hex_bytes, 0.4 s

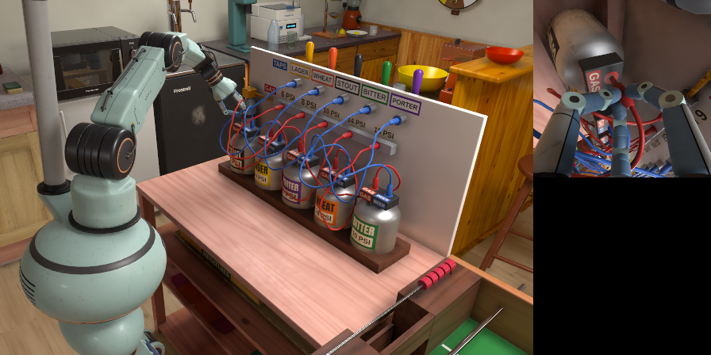R -77 595 1615, 59 80 6, 79 -59 16, 9, tips 0 -10 144, 13 5 145, -13 3 145. Base. Camera 844, 1 47 88, 100 -3 0

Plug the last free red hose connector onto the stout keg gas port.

8047C2860800800800FFF800800800800800800800800800800800800
